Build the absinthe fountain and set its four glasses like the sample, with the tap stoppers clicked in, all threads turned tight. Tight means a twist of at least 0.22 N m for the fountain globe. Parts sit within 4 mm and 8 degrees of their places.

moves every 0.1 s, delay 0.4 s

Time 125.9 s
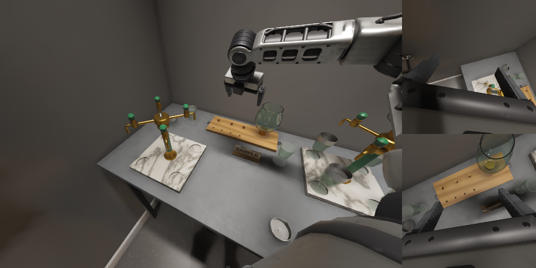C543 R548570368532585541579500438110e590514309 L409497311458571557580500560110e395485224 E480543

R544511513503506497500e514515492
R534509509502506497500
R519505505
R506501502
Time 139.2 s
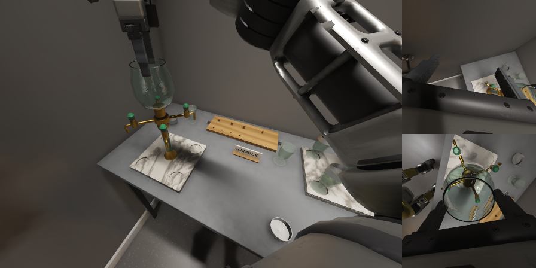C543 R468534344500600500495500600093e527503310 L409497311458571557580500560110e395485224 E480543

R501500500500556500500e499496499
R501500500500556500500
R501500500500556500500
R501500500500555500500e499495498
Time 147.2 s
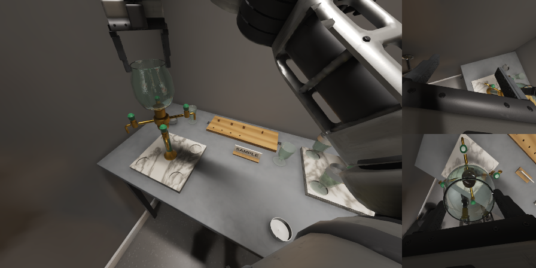C543 R468534344500600500596500526092e527502309 L409497311458571557580500560110e395485224 E480543

R501500498500554500500
R501500499499554500500
R501500499499553500500e499496497
R500500499500553499500
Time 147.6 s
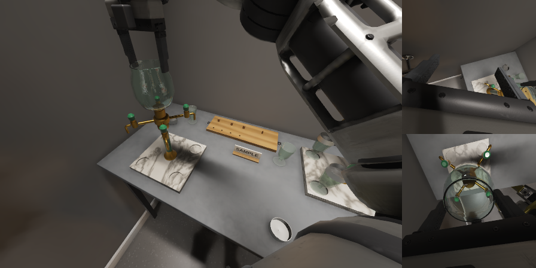C543 R468534344500600500586500450092e528500308 L409497311458571557580500560110e395485224 E480543

R500500499500550499500
R500500499500532500500
hold
hold
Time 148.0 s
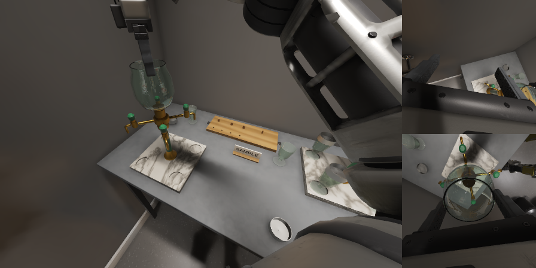C543 R468534344499600500525500403092e528498307 L409497311458571557580500560110e395485224 E480543

hold
R500500499500500500512
hold
hold
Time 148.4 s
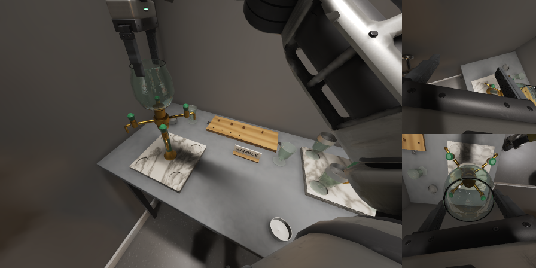C543 R468534344500600500487500401092e527498307 L409497311458571557580500560110e395485224 E480543

hold
R500500501500488500500
R500500501500467500500e499501500
R500500500500452500500
R500499500500447500500
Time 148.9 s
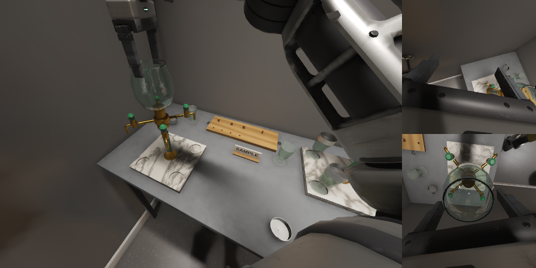C543 R468534344500600500487500401104e528498307 L409497311458571557580500560110e395485224 E480543

R501500500500446500500
R501501500500446500500e500501503
R500500500500446500500
R499500500500446500500
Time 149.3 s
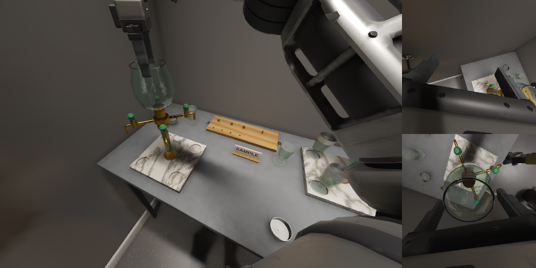C543 R468534344500600500527500404104e527498307 L409497311458571557580500560110e395485224 E480543

R500500500500447500500
R500500500500447500500e499502501
R500500500500446500500
R500500500500446500500
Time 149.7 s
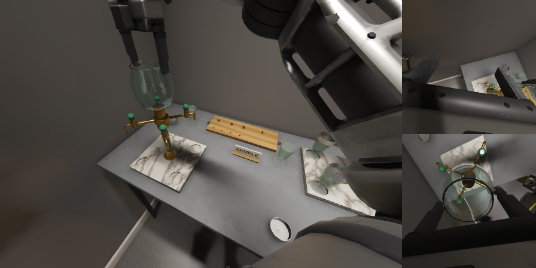C543 R468534344500600500588500452104e528500308 L409497311458571557580500560110e395485224 E480543

R500500500500446500500
R500500500500446500500e500501501
R500501500500447500500
R500500500500447500500
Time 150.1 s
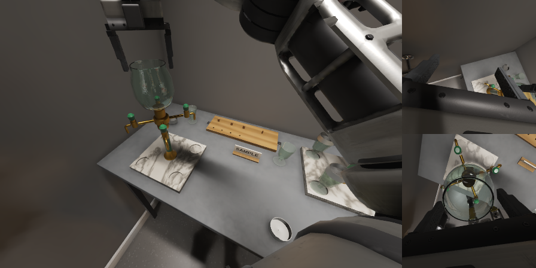C543 R468534344500600500596500529104e527501309 L409497311458571557580500560110e395485224 E480543

R500500500500446500500e499502500
R500500500500446500500
R500500500500446500500
R500500500500446500500
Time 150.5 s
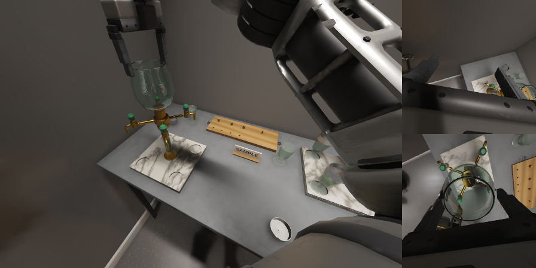C543 R468534344500600500546500589104e528502310 L409497311458571557580500560110e395485224 E480543

R500500500500446500500e500500501
R500500500500447500500
R500500500500447500500
R500501500500446500500
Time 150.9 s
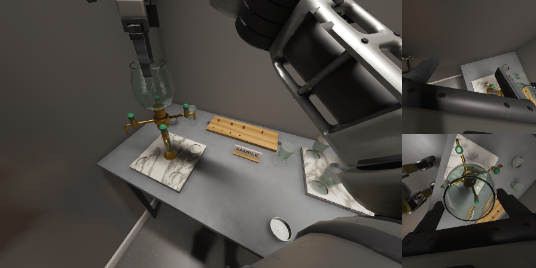C543 R468534344500600500469500595104e527504310 L409497311458571557580500560110e395485224 E480543

R500500500500446501500e501500500
R500500500500446500500
R500499500500446500500
R500500500500446500500
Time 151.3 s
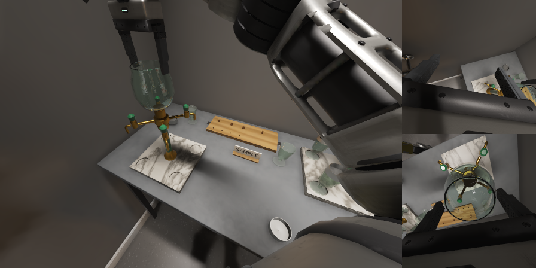C543 R468534344500600499411501545104e527505311 L409497311458571557580500560110e395485224 E480543

R500500500500459500500
R500500500500480500500
hold
hold
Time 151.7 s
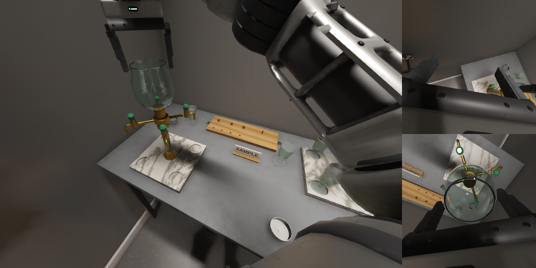C543 R468534344500600500405500467104e526505311 L409497311458571557580500560110e395485224 E480543

R500500500500500500484
hold
hold
hold
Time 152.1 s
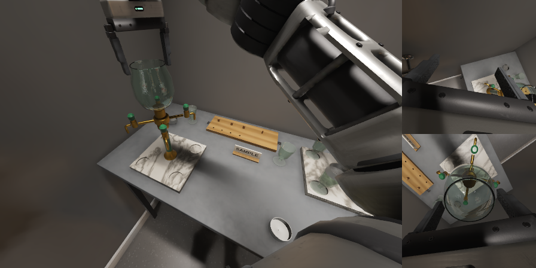C543 R468534344501600500424500435104e526506311 L409497311458571557580500560110e395485224 E480543

R500500500500504500500
R500500500500522500500e502497499
R500500500500542500500
R501500500500552500500
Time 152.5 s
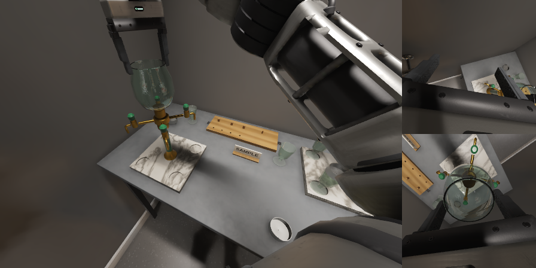C543 R468534344500600500424500435092e526506311 L409497311458571557580500560110e395485224 E480543

R501500501500553500500e502497499
R501500501500553500500
R501500501500554500500
R501500501500554500500
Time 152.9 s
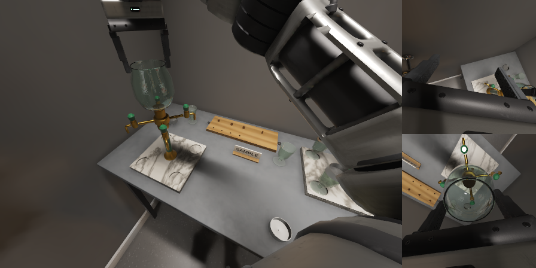C543 R468534344500600500404500471092e527505311 L409497311458571557580500560110e395485224 E480543

R502500501500554499500e501497498
R502500500500554499500
R502500500500554499500
R502500500500553499500
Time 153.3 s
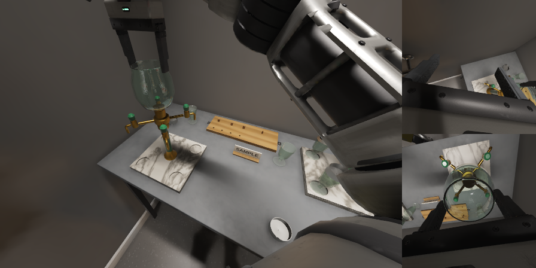C543 R468534344500600499412500547092e527505311 L409497311458571557580500560110e395485224 E480543

R502500500500553499500e501496498
R503500500500554499500
R503500499500554499500
R503500499500553499500e501496498
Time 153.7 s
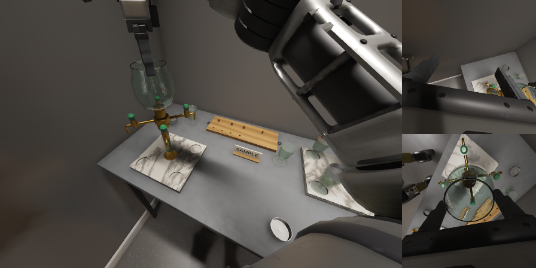C543 R468534344500600500472500596092e527504310 L409497311458571557580500560110e395485224 E480543

R502500499500553499500
R502500499499554499500
R502500498499554499500
R502500498500553500500e502495499
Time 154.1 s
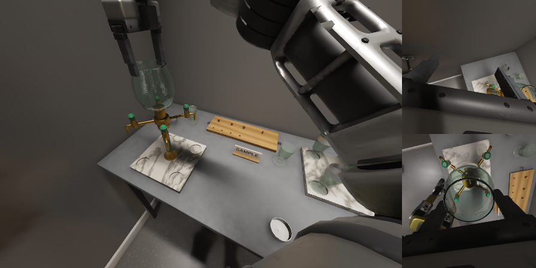C543 R468534344500600500549500587092e528503310 L409498311458571557580500560110e395485224 E480543

R502500498500553500500
R502500498499554500500
R501500498499553500500e500496498
R501500498499553500500
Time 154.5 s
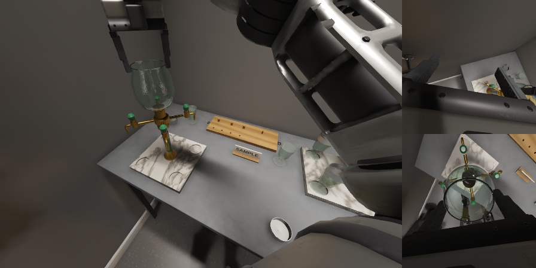C543 R468534344500600500597500526092e527502309 L409497311458571557580500560110e395485224 E480543

R501500498500553500500
R501500498500553500500
R500500498500554500500e500495497
R500500499500554500500
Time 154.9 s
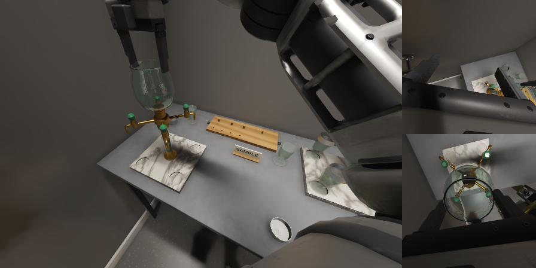C543 R468534344500600500586500450092e528500308 L409497311458571557580500560110e395485224 E480543

R500499499500550500500
R500499499500531500500
R500499499500511500500
hold
